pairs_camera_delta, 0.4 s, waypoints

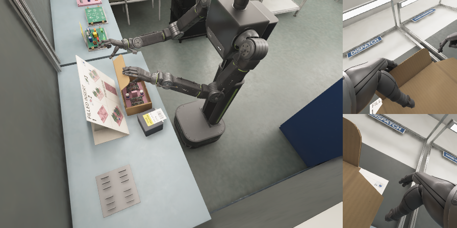R -388 -364 1073, -75 66 4, -41 -42 -81, 78, tips 13 -6 104, 20 85 105, 5 85 105, -8 34 55, -18 33 50. L -222 -203 970, -93 18 32, 37 48 80, 81, tips 13 6 104, 18 -92 103, 3 -85 105, -11 -86 102, -23 -88 86. Base. Camera 1839, 7 -50 -86

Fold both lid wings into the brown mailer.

R: position x=-2 y=+1 z=+1 rotation rx=+0.0 ry=+0.1 rz=-0.1 grip=-1 thumb thumb_x=+0 thumb_y=+1 thumb_z=+0 index index_x=+0 index_y=+0 index_z=+0 middle middle_x=+0 middle_y=-1 middle_z=+0 ring ring_x=+0 ring_y=+0 ring_z=+0 little little_x=+0 little_y=+0 little_z=-1 | L: position x=+13 y=+21 z=+49 rotation rx=+0.5 ry=+0.7 rz=-0.2 grip=-19 thumb thumb_x=+0 thumb_y=+1 thumb_z=+0 index index_x=-1 index_y=+20 index_z=+4 middle middle_x=+0 middle_y=+1 middle_z=+0 ring ring_x=+0 ring_y=+1 ring_z=+0 little little_x=-1 little_y=+6 little_z=+3 | base forward=+0 left=+0 turn_left=+0.0
